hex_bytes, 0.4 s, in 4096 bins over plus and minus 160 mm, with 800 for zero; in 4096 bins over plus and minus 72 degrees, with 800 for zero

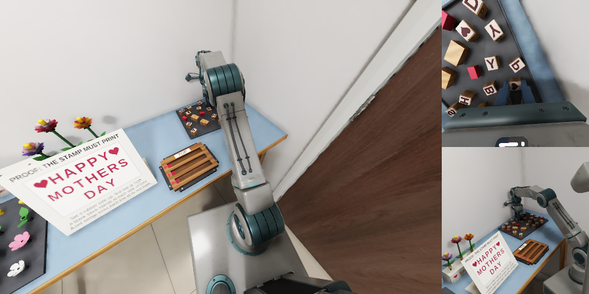R -74 503 712, -1 100 -1, -13 1 99, 23. Camera 530, 0 79 62, 100 0 0

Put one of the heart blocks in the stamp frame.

8047FD758800800800FFF
